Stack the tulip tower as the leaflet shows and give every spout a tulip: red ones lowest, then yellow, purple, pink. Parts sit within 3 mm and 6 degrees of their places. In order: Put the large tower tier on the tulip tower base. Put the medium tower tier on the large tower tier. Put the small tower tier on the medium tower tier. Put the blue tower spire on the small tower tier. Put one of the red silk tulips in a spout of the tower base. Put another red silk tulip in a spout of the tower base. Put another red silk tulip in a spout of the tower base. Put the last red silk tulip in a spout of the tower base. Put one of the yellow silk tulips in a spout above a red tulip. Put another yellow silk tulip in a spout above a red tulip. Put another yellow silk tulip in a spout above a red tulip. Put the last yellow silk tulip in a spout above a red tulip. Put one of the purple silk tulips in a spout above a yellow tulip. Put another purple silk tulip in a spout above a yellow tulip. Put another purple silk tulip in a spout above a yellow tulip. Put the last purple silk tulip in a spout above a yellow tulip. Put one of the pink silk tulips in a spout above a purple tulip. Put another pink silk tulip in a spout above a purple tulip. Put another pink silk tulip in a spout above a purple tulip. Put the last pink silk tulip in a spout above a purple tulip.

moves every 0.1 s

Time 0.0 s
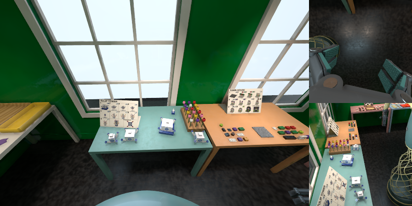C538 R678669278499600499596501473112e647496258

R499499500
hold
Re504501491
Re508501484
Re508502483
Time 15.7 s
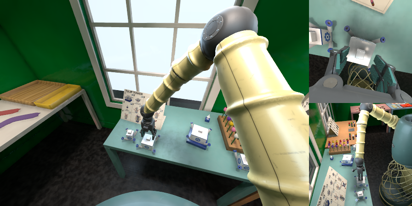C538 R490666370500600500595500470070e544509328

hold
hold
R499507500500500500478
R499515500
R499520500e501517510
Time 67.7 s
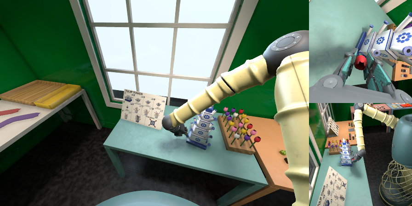C538 R552658371553578532584454472027e593520328

hold
hold
hold
R498497499
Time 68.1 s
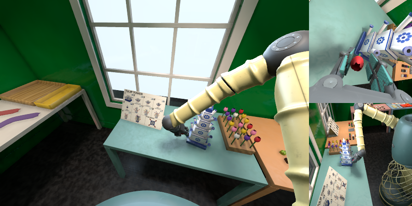C538 R552659371553578532584454472044e593520328

R492489497
R487479495
R484470492e495479490
R487463489e501475484
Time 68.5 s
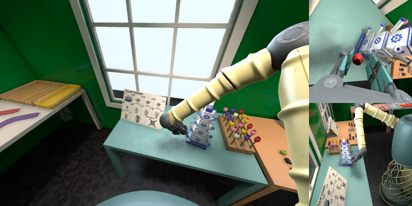C538 R547650368553578533584454473044e591514326

R506458483e516469473
R526456479499500502500e534466461
R543461476498500504500e553470452
R552468477497501506500e564479446
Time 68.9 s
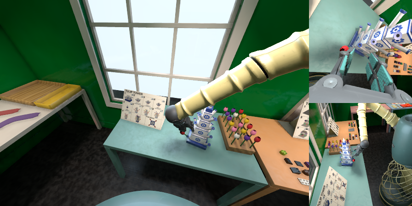C538 R553635362551579532585456473044e605501310

R556475480497501507500e569489441
R557480483496500508500e569497438
R558485485496500508500e566505437
R558487488496501508500e562511436
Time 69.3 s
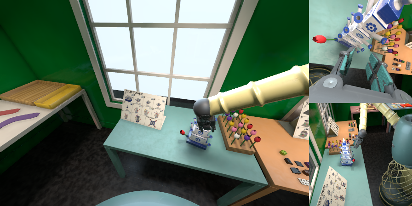C538 R580624352541587528590465475044e634499284

R561491491496501509500e558519436
R565495495496501509500e555525436
R566500499496500509500e548530443
R567503503496500509500e540534450
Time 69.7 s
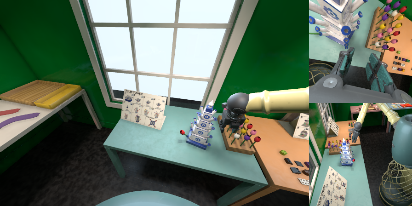C538 R604622350530593522594476476044e658509257

R565505506496501509500e533534458
R565508508496501508500e527534467
R565510509496500508500e522532474
R565512509496500509500e519531480
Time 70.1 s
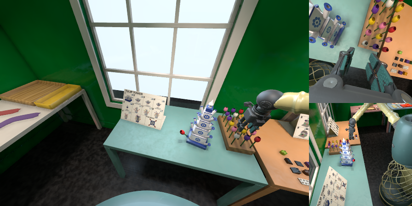C538 R636625353514598515597489477044e671524241

R564514508497501508500e515529487
R564517508497501506500e511525494
R559522507498500504500e508522500
R553526506499500502500e507520502
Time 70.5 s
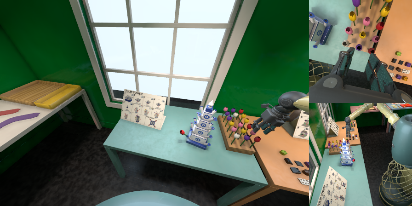C538 R663633356503599510597499477044e676536237

R539529504500500501500
R522530502
R509526501
R501520501
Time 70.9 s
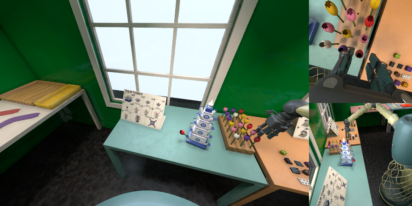C538 R675646357501599510597501477044e678542240

R498512500
R498504500
hold
hold
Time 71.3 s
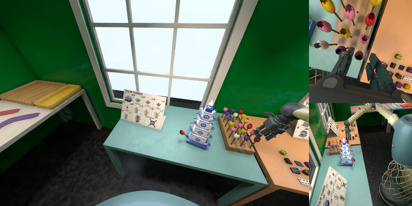C538 R675649357502599510597500477044e678542241

hold
hold
R498509500
R496518500e501508506
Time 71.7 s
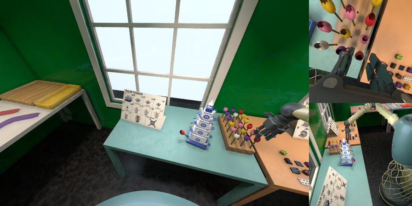C538 R675649357502599510597500477044e678542242

R497525500
R499526499
R499522500
R499515500
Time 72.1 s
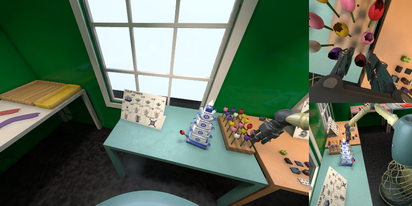C538 R674661357502599510597500477044e678546246

R499507500
hold
hold
R499499500500500500481
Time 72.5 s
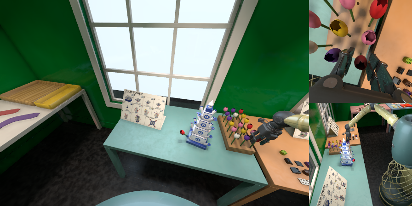C538 R674663357502599510597500477044e678546246

hold
hold
hold
hold
hold
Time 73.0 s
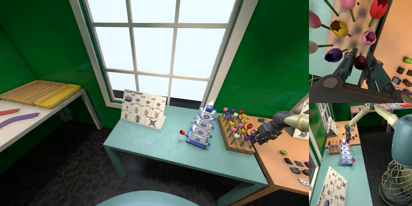C538 R674663357502599510597500477027e678546246

R500487500
R500474500e501495489
R499463500e500491488
R498457501e499488487
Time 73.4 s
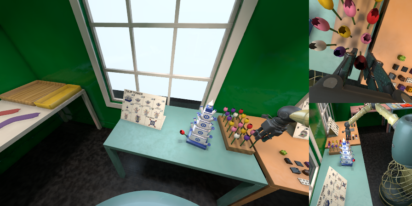C538 R674654357502599511597500477027e678544243

R495447506498500499500e495481495
R491440511497500499500e491475504
R485438519495500498500e485469519
R480440526492500497500e480466533
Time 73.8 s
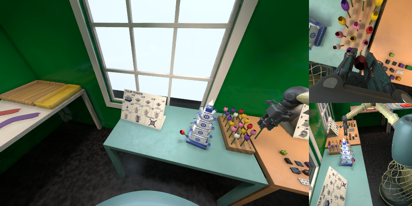C538 R670627363504600506597497477027e675534243

R473447535491500497500
R467458542490500497500
R460475546490500497500e462476566
R455490548491500497500e461487569
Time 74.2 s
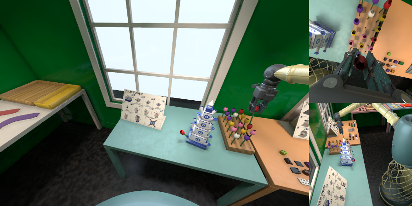C538 R656611380508599491597490478027e661521266

R453508546491500497500e461498569
R453521542491501497500e460506567
R452531539491501497500e459514565
R452534535492500497500e460519560
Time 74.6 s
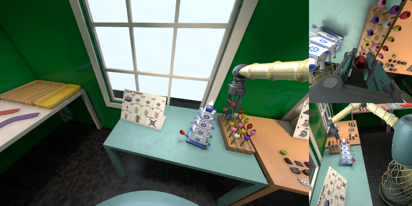C538 R636621398512597477596483479027e644523295

R452535532492500497500e458523557
R451534531492500497500e456527554
R449533530491500497500e452530552
R447531529492500497500e450532549
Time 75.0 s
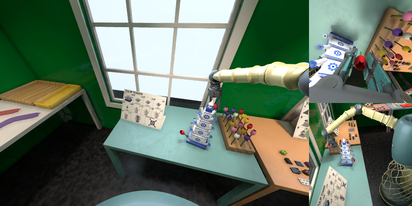C538 R614636411516592464595476482027e624534319

R445527529493499497500e449533543
R443522530495499498500e448534538
R443515530497500499500e449530531
R444508529e452527526
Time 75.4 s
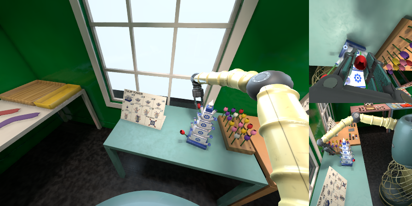C538 R590644424519589458595472484027e602549336

R451501525
R459498519
R473497512
R483499507
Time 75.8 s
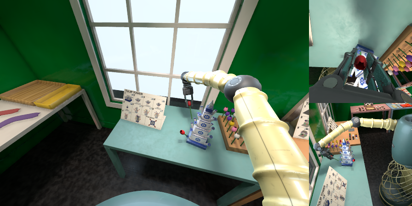C538 R575643432519589458595472484027e586556343

R494503501
R499507496
R502506495
R501503497
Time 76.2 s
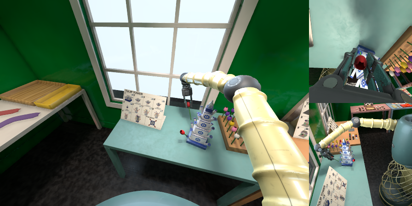C538 R574646431519589458595472484027e586556343

hold
hold
R500503495
R501506490
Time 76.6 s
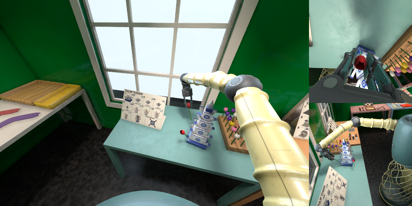C538 R574647429519589458595472484027e587555343

R502507490
R502508492
R502509493e509502498
R502508494
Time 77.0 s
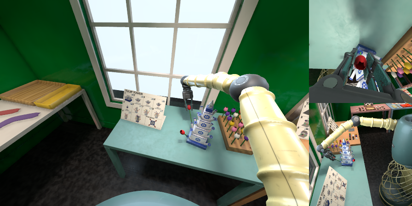C538 R575651426519589458595472484027e591554341

R501505496
hold
hold
hold
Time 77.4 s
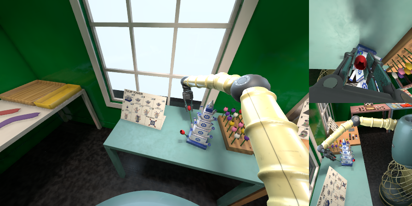C538 R575651425519589458595472484027e592554341

R502505496
R503512492
R503515490
R503516490
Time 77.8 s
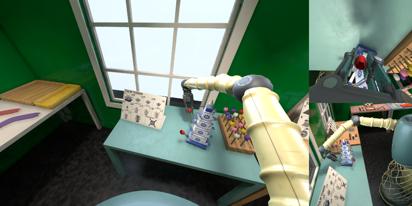C538 R576656422519589459595472484027e593554341

R503513491
R502510493
R501505495
R501505496
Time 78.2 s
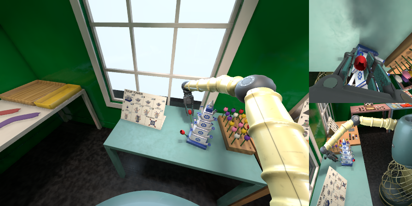C538 R577659420519589459595472483028e596554340

R501504498499500500507
hold
hold
hold
R500500500
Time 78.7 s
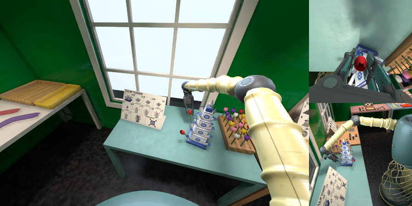C538 R577659420519589458595472484028e595555340

hold
hold
hold
R500500499500500500517
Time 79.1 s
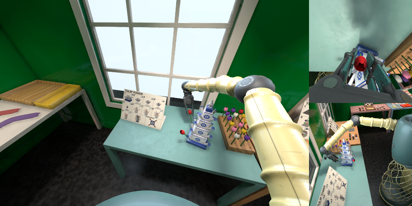C538 R577659420519589458595472484027e595555340

hold
R500500500
hold
R499499500
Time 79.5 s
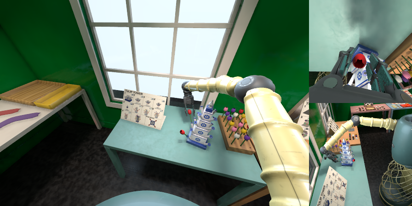C538 R577659420519589458595472484044e595555340

R498493504
R497485509
R496476515
R498469518
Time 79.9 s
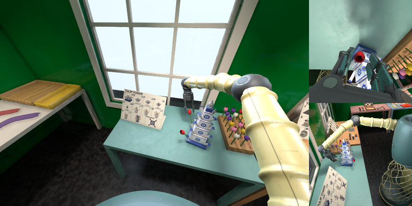C538 R576652425519589458595473484044e592554341

R513463513502500500500
R531461505503500500500e518479489
R547463496505500501500e536473481
R554469488506500503500e546469473
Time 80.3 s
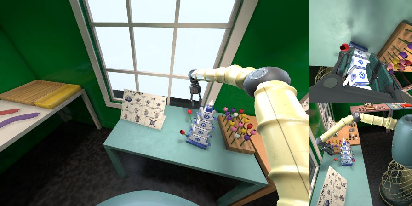C538 R590636426518591463595475482044e598546337

R557474483508500503500e552466466
R557479479509500503500e553469462
R558483477510500503500e554474458
R559486475510500503500e553479456
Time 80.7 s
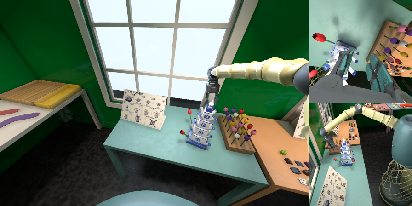C538 R612629418514596474596481480044e621533321

R558490474510500503500e551484454
R558492473510500503500e549488452
R557496471509500503500e547494451
R557499470509500503500e545499450
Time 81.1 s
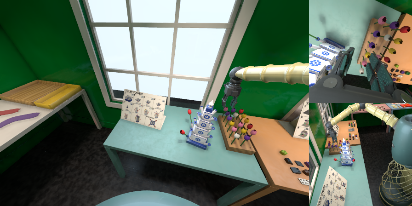C538 R640626405509599490597489477044e642527301

R557503471510500503500e543503449
R557506471510500503500e541508449
R556510472509500503500e537513452
R555515473508500503500e533517456
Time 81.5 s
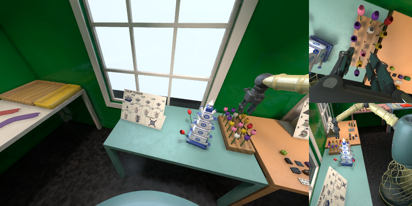C538 R661628394505600503597496477044e660530279

R551522476506500502500e527520465
R543528480504500501500e520521476
R529531488502500500500e512520489
R515531494
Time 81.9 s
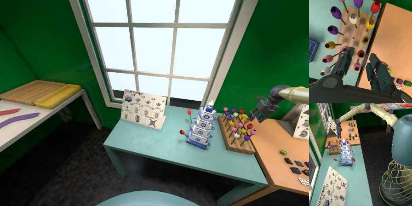C538 R681642385502600510597500477044e668539268

R504525498
R500519499
R499510500
hold
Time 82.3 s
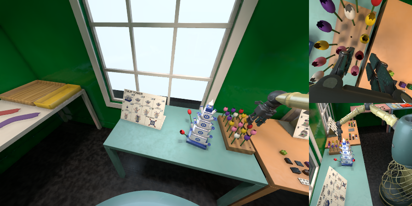C538 R682649385502600510597500477044e669543270

hold
hold
hold
R498509500
R497519500
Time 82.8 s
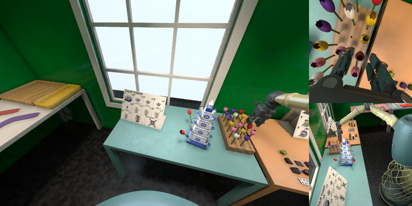C538 R681651385502600510597500477044e669543271

R498526500
R499525500e501512505
R499521500501500500500e502512503
R500515500e501508502
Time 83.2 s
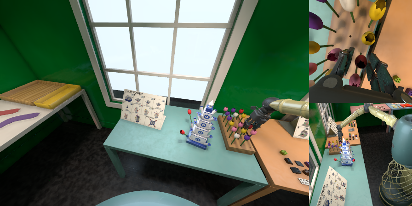C538 R681662385502599510597500477044e669548273

R500507500e501505501
Re500500500
hold
R499499499500500500480
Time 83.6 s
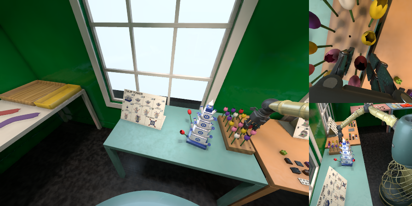C538 R681663385502599510597500477044e669549274

hold
hold
hold
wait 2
R499488500
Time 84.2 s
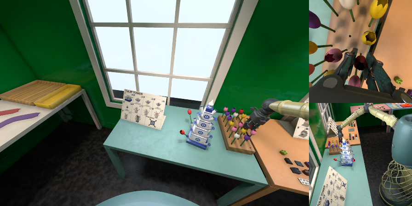C538 R681663385502599510597500477027e669549273

R499476500
R499465500e500486491
R499459499e501486488
R497450498502500500500e502481482
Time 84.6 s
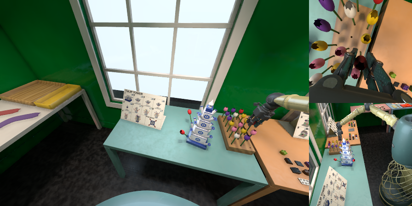C538 R681650385502599511597500477027e669543269

R495443495504500501500e504479473
R490439487507500503500e509482459
R484441479510500504500e513488446
R475451471512499505500e515495437
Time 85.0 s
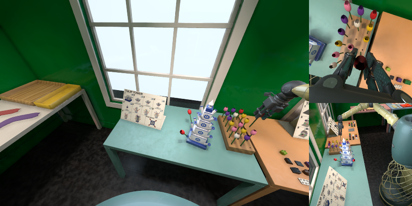C538 R677625380500598521597505477027e673535252

R466462464513499506500e517507431
R458476458513500506500e517520429
R454488456512500506500e515531433
R450499456512499506500e514544435
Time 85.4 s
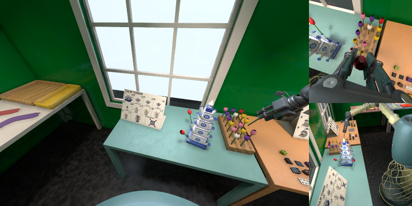C538 R661613363493591540596517479027e680542223

R449506458513499506500e511554440
R449513460513499505500e507561447
R448517462513499505500e503569452
R448521465512499505500
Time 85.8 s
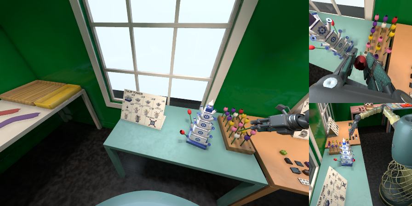C538 R639618346487581557595526484027e683568199

R448525468510499505500
R448530472507499504500
R449533477504500502500
R455533486502500501500
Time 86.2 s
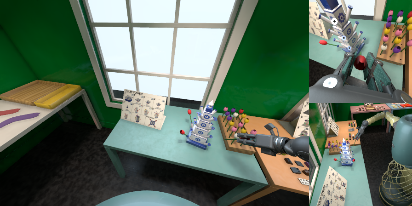C538 R618630334483573566594533488027e681586189

R464532495
R477529503
R486523508
R494515508
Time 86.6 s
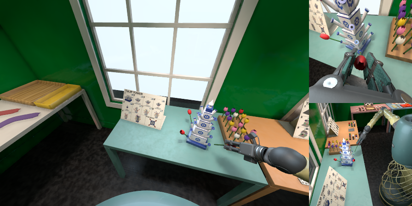C538 R607642334482573566594533488027e684571200

R497509506
R499505504
R499503503
hold
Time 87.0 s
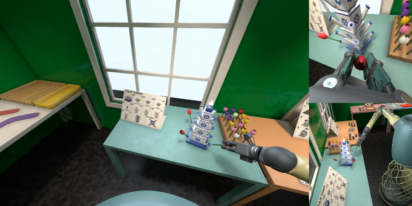C538 R606645336482573566594533488027e684566206

hold
hold
R497504502
R495508505
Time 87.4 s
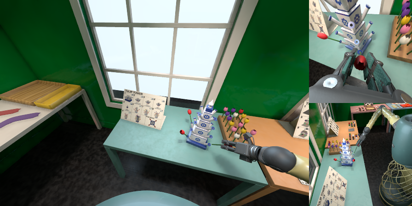C538 R606645336482573566594533488027e684565207

R495510507
R496509507
R497508505
R497508505
